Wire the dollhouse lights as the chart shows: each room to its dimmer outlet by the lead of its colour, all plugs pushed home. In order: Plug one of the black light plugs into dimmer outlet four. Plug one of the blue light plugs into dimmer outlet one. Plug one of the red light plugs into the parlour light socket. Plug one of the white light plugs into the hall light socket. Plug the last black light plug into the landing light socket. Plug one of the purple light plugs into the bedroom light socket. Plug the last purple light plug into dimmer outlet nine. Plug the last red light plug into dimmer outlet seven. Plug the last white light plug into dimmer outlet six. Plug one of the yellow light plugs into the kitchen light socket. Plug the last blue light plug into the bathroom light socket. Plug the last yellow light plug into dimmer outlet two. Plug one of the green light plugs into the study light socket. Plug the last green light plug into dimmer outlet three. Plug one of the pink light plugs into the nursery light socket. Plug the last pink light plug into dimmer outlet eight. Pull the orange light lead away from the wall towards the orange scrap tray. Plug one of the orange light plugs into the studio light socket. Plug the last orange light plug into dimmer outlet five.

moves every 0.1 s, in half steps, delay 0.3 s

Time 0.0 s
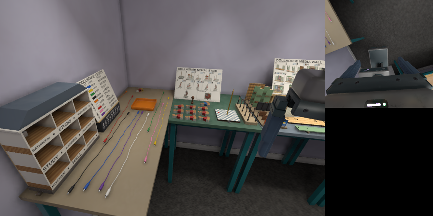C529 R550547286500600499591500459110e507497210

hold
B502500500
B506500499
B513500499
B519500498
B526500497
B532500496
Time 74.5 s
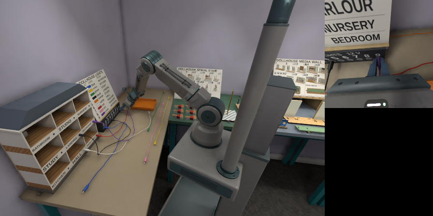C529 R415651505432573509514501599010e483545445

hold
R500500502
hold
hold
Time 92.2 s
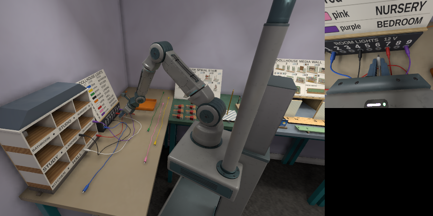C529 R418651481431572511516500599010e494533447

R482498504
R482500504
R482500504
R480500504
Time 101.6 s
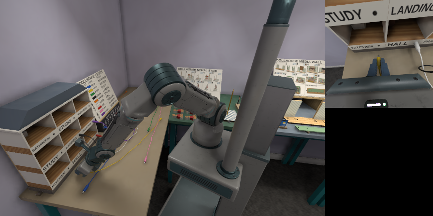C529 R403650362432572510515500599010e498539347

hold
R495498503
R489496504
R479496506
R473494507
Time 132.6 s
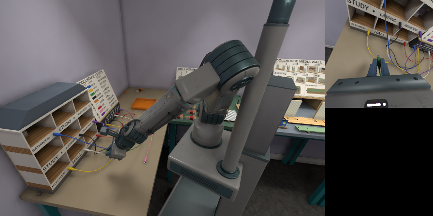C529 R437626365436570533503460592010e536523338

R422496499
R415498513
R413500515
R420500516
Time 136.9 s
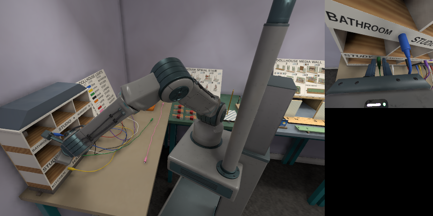C529 R394623363437565543515456589018e503535346

R522494498500502500500
R544490493500504500500
R565490489498508500500
R587492485496514501500
R601494486494522501500
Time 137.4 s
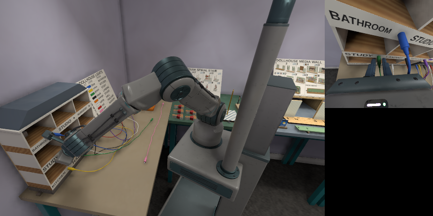C529 R396623363437565543516456589018e506533345

R609498484492530502500
R613500484492534502500
R615502485493534504500
R613502492493534504500
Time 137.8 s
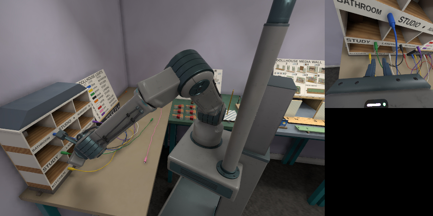C529 R414621361441565548526459588018e519527341

R599504515493534504500
R580508541493534504500
R558514574493534504500
R542516598493534505500
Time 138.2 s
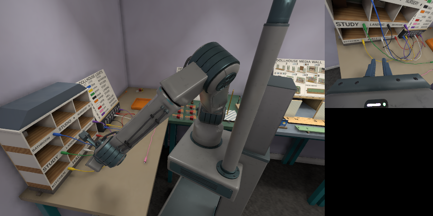C529 R437621358452567556547465581018e530523340

R534518611493532505500
R533518614493532505500
R533518614495532505500
R531518614495532507500
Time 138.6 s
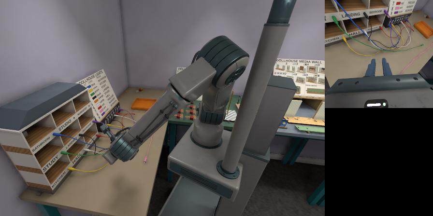C529 R448624374463568563565471570018e531521342

R533518614495532507500
R533518614495534507500
R533518614495534507500
R533518614497532507500
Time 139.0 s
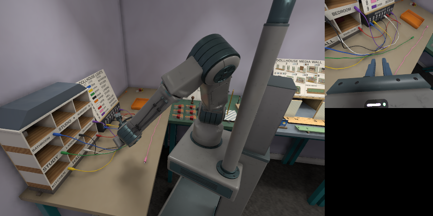C529 R454628397474570567580477555018e525521345

R533516614498532509500
R532516612498532509500
R532516612498532509500
R532518612498532509500e429518545
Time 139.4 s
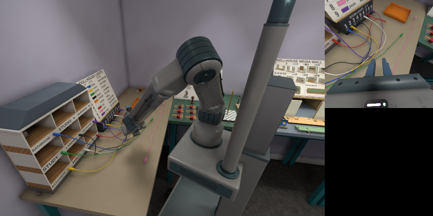C529 R461631420487571569592482535018e515524348

R534518611500532508500e427518553
R534518611500532508500
R532518612500532508500
R532518610500530510500
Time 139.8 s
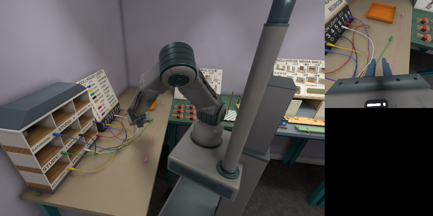C529 R467635443498572570598489514018e501528356

R530524598502530510500
R530530580502530508500
R520532551501524506500
R513528526501516504500
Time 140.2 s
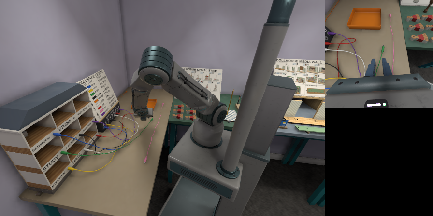C529 R473639465509572569600495492018e487533370

R505516507
hold
R502502500
hold
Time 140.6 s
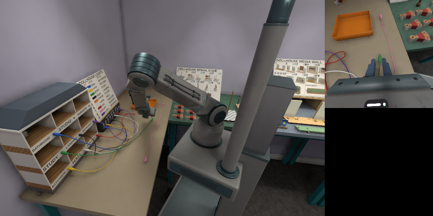C529 R477645474517572568597499477018e480538377

R500500500
hold
hold
hold
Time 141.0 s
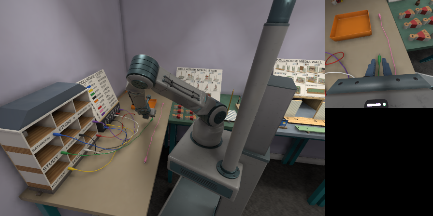C529 R477645474517572568597499477018e480538376

R500500502
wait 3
R502508508
R505518515
R507530525
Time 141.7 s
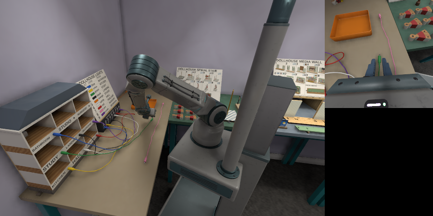C529 R477645475517572568597499477018e480538377

R507536527
R504538522
R502534510
R500524502
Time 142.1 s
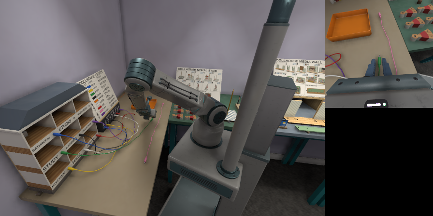C529 R478650479517572568597499477018e475544380

R502512500
R500504500
hold
R500500500500500500481
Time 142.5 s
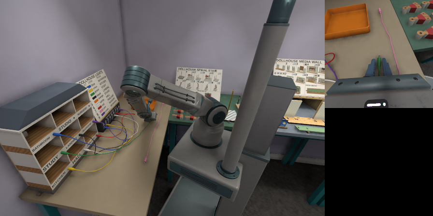C529 R479655480517572568597499477018e472549381

R500500500
hold
hold
hold
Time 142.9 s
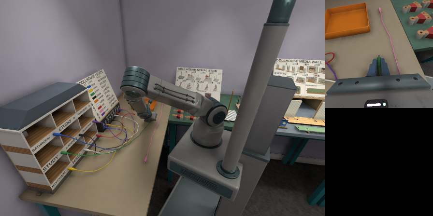C529 R479656480517572568597499477011e472549381

hold
R500490500
R500478500500498500500
R495462497500492500500
R486450491500482500500
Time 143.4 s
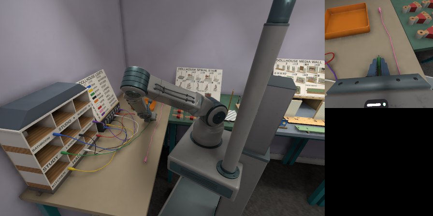C529 R479655480517572568597499477010e472549381

R470448483500468502500
R458456476500456500500
R443472471500448500500
R433486469500446500500
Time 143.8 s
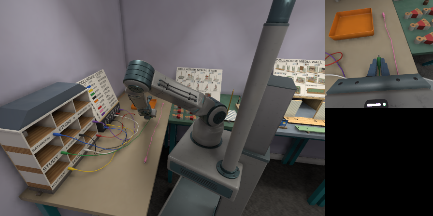C529 R476646478508572569599499489010e478541377

R426496468500446500500e506522456
R424500466500446500500
R424500464500444500500
R424498464500444502500
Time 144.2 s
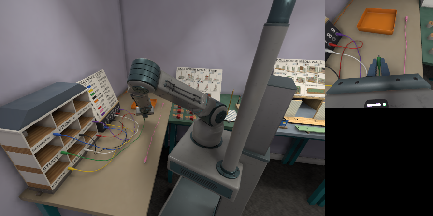C529 R463642472483572567597499525010e481541368

R426500464500444502500e491524487
R424500464500444500500e489522494
R424504468500444500500e481524508
R427510474498446500500e476526521
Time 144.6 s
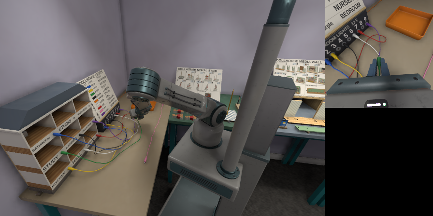C529 R448643465459572556580499560010e481546363

R429518483498446500500e466534535
R429526492500446500500
R432530497500446500500
R439530500498452500500e463542558
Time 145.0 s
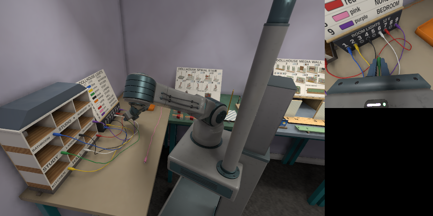C529 R433644459441573536552500586010e476552366

R455522501498462500500
R469516500500476502500
R486508501500488502500
hold
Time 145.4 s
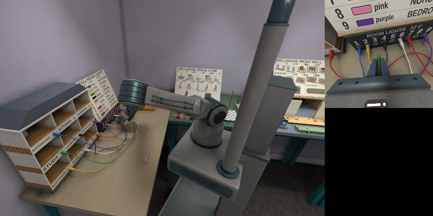C529 R421650458433573514521500598010e469560377

hold
hold
R494498501500500500500
R487496505500498500500
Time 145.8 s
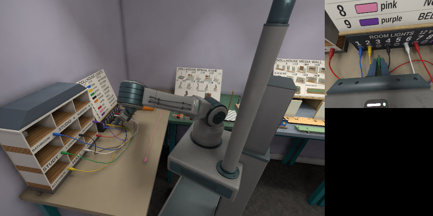C529 R419651458432572511516500599010e467561379

R479494506500496500500
R475494507
R473494507500498500500
R477496507e497506505
R481498506
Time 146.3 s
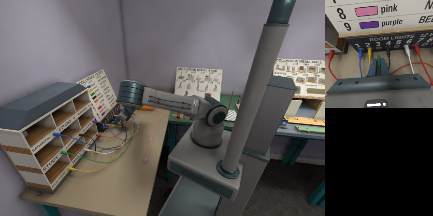C529 R416651459432572509514500599010e467561381

R482500504
R482500502
R482500504
R478502504
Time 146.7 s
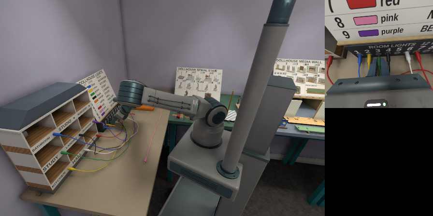C529 R411650460432572509513500599011e467561382

R474502503
R474502503
R478500502
R478500502
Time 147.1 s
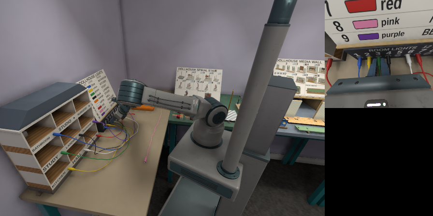C529 R409650461432573509513500599010e466561383

hold
hold
R490498502
R500498500e499506494
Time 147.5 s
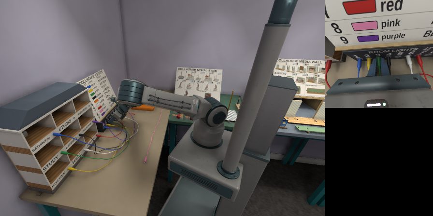C529 R409650461433574509514501599010e466561383

R502498500
R502498500501500504510
R502498500500500502508
hold
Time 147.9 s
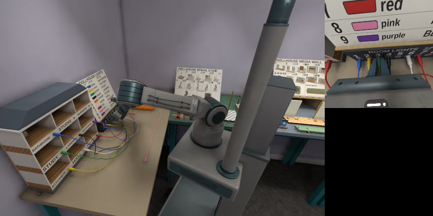C529 R409650461432573509514500599010e466562382

hold
hold
hold
hold
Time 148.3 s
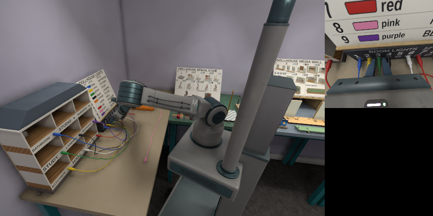C529 R409650461431572509514500599018e466562382

hold
R502502502
hold
hold
hold
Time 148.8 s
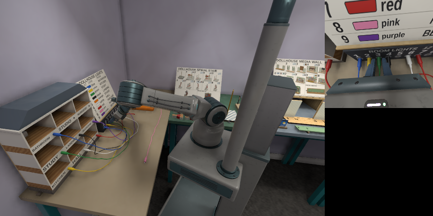C529 R409650461431572509514500599018e466562382

R506494499
R516488497500498500503
R531478494500496500500
R547474491500494500500e511474494
R564472485500484500500e510474500
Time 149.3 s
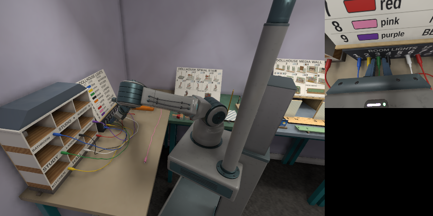C529 R410650461431572509514500599020e467561382

R582476480500470500500e507476513
R593480477500458500500e501482536
R601484474500450500500e497486545
R601486466500444498500e495492548
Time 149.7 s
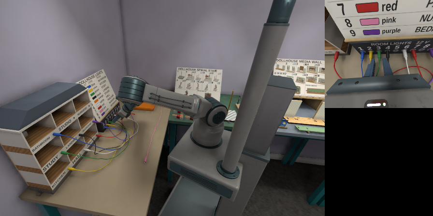C529 R421645458431572504506500600021e469556382

R595488455500444498500e498496539
R579492435498444498500e500498518
R565496416498444500500e501498496
R554498402500442500500e506492478
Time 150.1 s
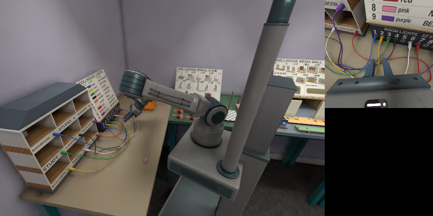C529 R440641452434572480471500596021e468553390

R551500396500444500500e518470478
R548500395500444498500e523466473
R548500395500444498500e522474459
R548500395500444498500e518490445
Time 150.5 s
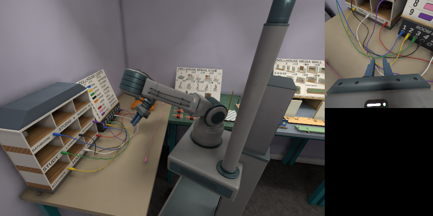C529 R453640436446572457438500578021e470551387

R548500395498444500500e518496439
R549500397498444500500e524494434
R548504401500444500500e529492433
R546512411500448500500e526500438
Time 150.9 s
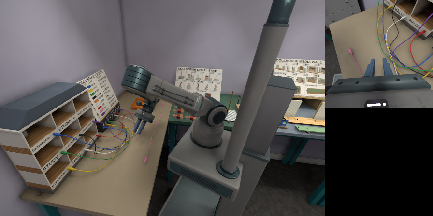C529 R463640415466572440413501549021e474547377

R543520428500452498500e518510447
R533524453500464498500e507516466
R523522473500474500500e500516482
R512514489
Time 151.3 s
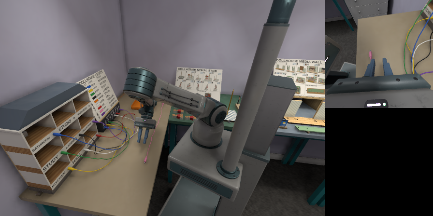C529 R473642396490572431401500514021e479547365

hold
hold
hold
hold
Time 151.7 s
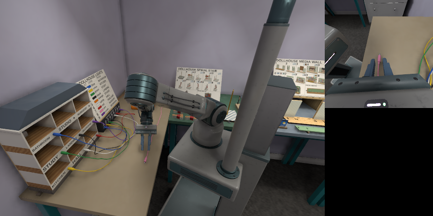C529 R477645390501572431400501499021e479549362

hold
R498498500
hold
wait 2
R500508492500498500500
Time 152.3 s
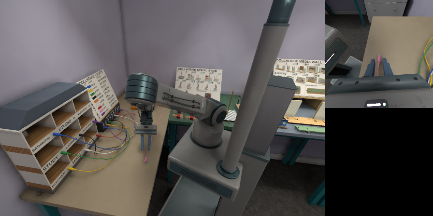C529 R477645391501572431400501499021e479549362

R501518484
R501530473500498500500
R502536471500498500500e498526480
R502538479e493532485
R500534490e490530492
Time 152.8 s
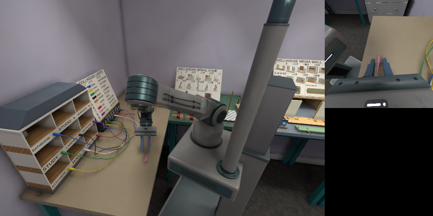C529 R477649387502572431400501498021e479551360

R500524498
R500514500
hold
hold
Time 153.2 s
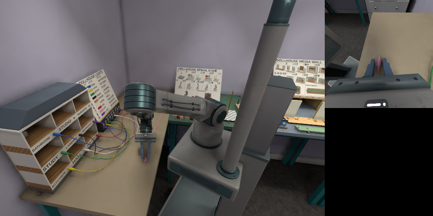C529 R477655385503572431400501497021e478556358

hold
R500500500500500500478
hold
hold
hold
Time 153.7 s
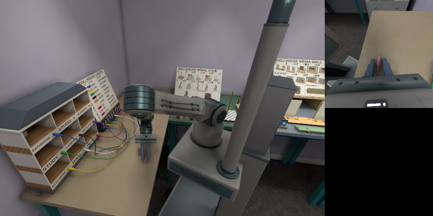C529 R477656385502572431400501497021e478557358

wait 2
R500490500
R500476502500502500500
R495452505500510500500
R488432511500520500500e529442504
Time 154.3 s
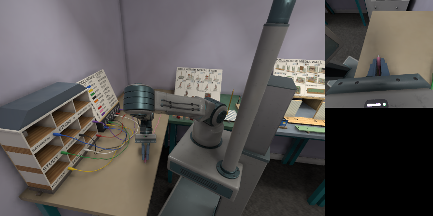C529 R477655385503572431400501497010e478556358

R473418520500536500500e536434507
R463416528498548500500e538432509
R448420537498556500500e539436513
R437426543500558500500e540444506
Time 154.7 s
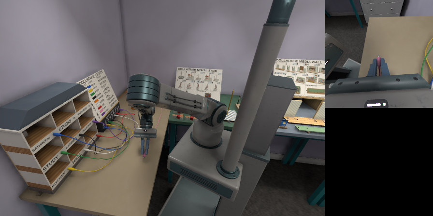C529 R474643387493572431401501511010e483545359

R428432547500558500500e541452500
R426434547500558500500e540460494
R424436550500558500500e540468486
R424434550500558500500e541474480
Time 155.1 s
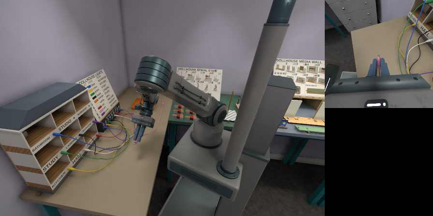C529 R462628395467572439412501548010e491534360

R424436548500558500500e542482473
R424434550500560502500e538490468
R424434550500560502500e533498463
R424438548500560502500e525508462
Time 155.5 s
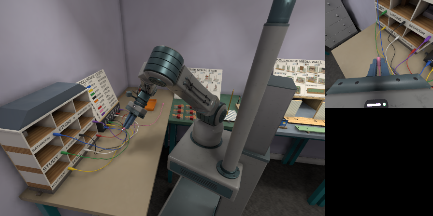C529 R447615405446573457438501579010e499528357

R421448544500558500500e515520460
R418460541500558500500e500534461
R415478535500556500500e489544464
R416492529500552502500e480548469
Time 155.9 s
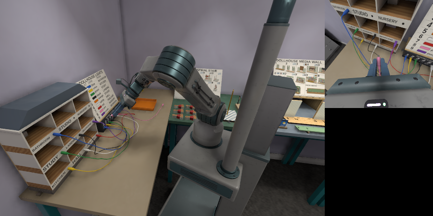C529 R431603414433572482475501597010e505529350

R433500522502540500500e479542478
R456502515502526500500e483532487
R479502508500512500500
hold
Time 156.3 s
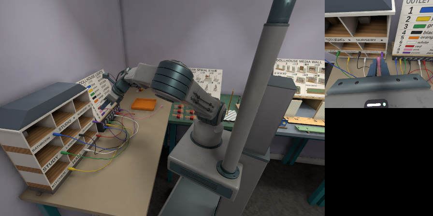C529 R415599420431572507510500600010e501538344

R500502502500502500500
hold
hold
R500500500
